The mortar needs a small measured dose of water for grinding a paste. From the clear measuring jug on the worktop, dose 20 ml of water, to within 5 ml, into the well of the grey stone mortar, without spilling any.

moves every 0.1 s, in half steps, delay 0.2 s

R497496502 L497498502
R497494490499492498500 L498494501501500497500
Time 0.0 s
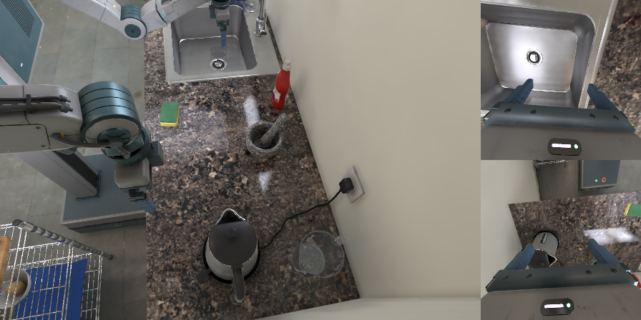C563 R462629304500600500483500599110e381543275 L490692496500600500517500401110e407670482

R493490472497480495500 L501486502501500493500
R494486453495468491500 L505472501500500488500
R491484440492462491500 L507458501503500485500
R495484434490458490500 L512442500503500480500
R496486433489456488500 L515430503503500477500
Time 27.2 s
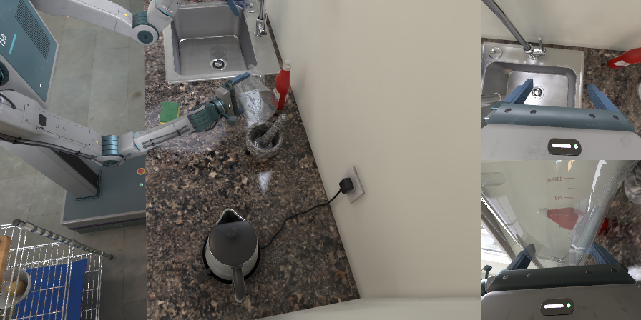C563 R519685419576503565519594473106e394716368 L504659498548588508517500401110e417677483

hold
R497494499503500501500
hold
hold
hold
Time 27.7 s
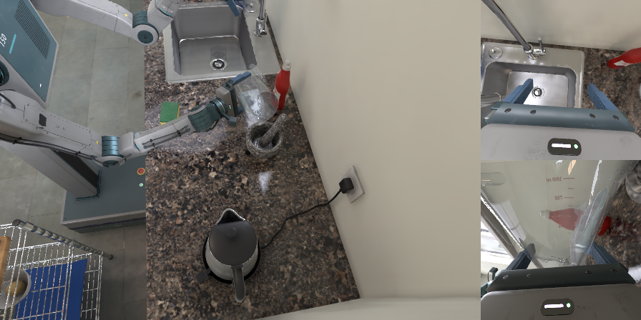C563 R520684418576502565518596477106e395716368 L504659498548588508517500401110e417677483

hold
hold
hold
R497496499497500499500
R497504502491500496500
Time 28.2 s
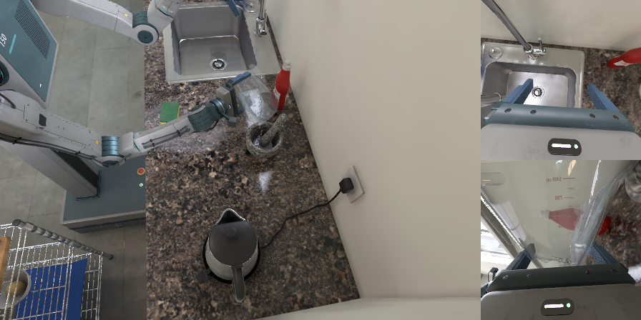C563 R520684418576502565518596477106e395716368 L504659498548588508517500401110e417677483

R497512502482500492500
R496520505476500491500
R496520505476500491500
R495514503483500494500
hold
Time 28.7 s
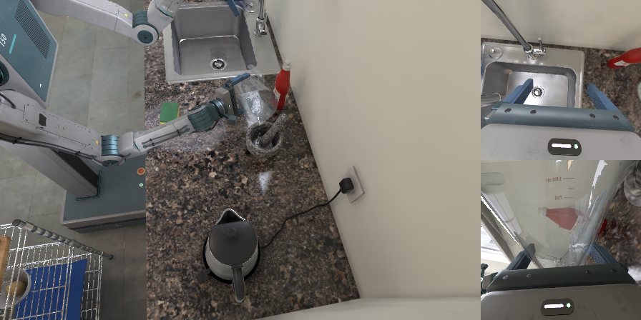C563 R519687419576506564522591466106e394716369 L504659498548588508517500401110e417677483

hold
hold
hold
hold
hold
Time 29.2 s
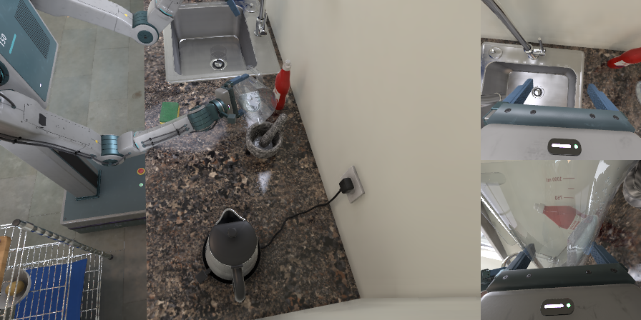C563 R519688419576508564523590462106e394716369 L504659498548588508517500401110e417677483

hold
hold
hold
hold
hold
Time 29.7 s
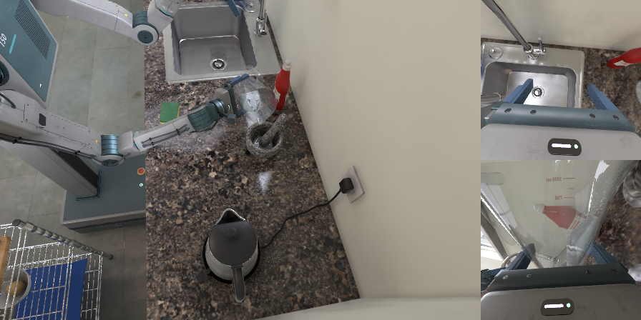C563 R519688419576508564523590462106e394716369 L504659498548588508517500401110e417677483

hold
hold
hold
hold
R499490498505500501500
